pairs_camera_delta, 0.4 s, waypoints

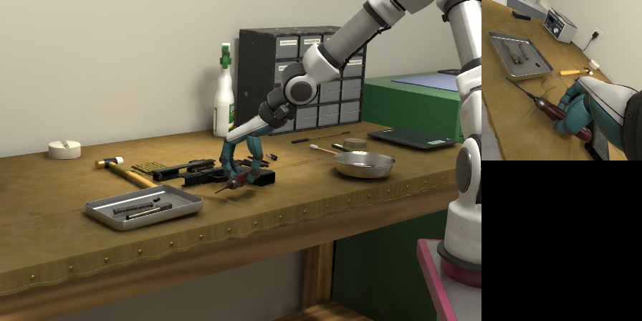R -1 33 1701, -4 97 23, -94 -12 32, 24, tips 15 25 124, 20 64 125, 4 64 125, -13 64 122. Camera 501, 3 -97 -25

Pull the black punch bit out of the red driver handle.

position x=-2 y=+1 z=+0 rotation rx=+0.0 ry=+0.1 rz=+0.0 grip=-15 thumb thumb_x=+0 thumb_y=+17 thumb_z=-4 index index_x=+0 index_y=-10 index_z=-3 middle middle_x=+0 middle_y=-6 middle_z=-2 ring ring_x=+0 ring_y=-2 ring_z=-1
